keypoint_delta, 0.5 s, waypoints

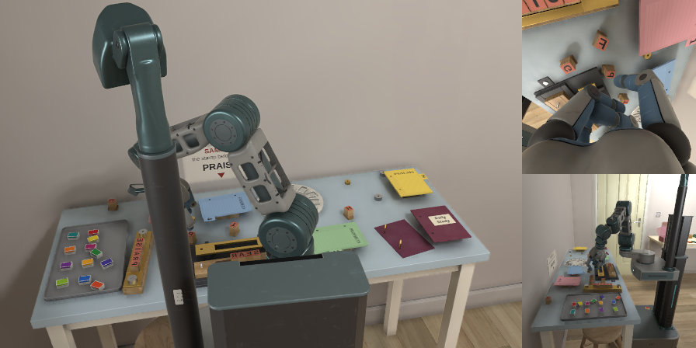R -244 826 1132, 20 95 24, 77 -30 56, 0, tips 0 23 128, 24 0 158, 0 -17 94, -24 0 157. Base. Camera 920, -2 52 86, 100 4 0

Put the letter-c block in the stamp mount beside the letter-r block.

R365502608463499517450495537t500503497i500500500m500498500r500500500
